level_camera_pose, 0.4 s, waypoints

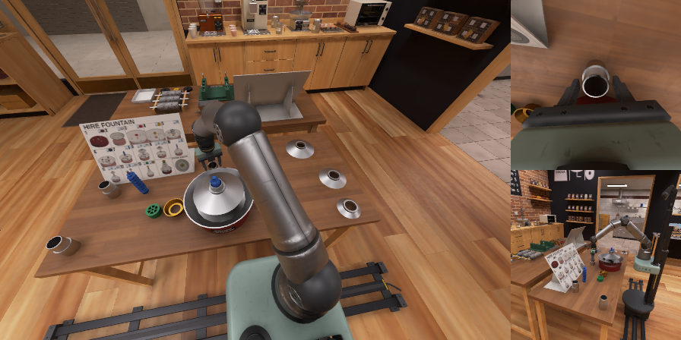R -210 637 551, 0 100 0, 91 0 41, 61. Base. Camera 710, 0 77 64, 100 0 0
R448659388500600500591500541061 B500500500

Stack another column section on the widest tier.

R447660388500600500591500541062
